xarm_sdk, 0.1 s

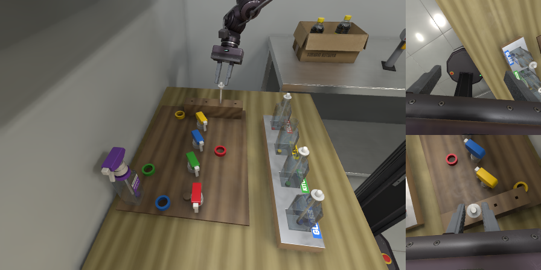R 172 -699 165, 54 20 -82, 34 -94 0, 27. L 441 -51 326, 0 0 -100, 0 -100 0, 110. Base. Camera 723 -284 562, -52 -49 -70, -67 74 -2
right.set_servo_cartesian([171.8, -698.5, 165.0, -179.9, -34.9, 19.8])
right.set_gripper_position(210)
left.set_servo_cartesian([440.9, -50.7, 325.8, -179.9, 0.1, 0.0])
left.set_gripper_position(850)
base.move(0.0, 0.0, 0.0)

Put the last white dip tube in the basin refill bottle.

right.set_servo_cartesian([171.7, -698.4, 165.0, -180.0, -34.9, 19.8])
right.set_gripper_position(66)
left.set_servo_cartesian([440.8, -50.5, 325.8, -179.8, 0.1, 0.0])
base.move(-0.1, -0.1, 0.0)
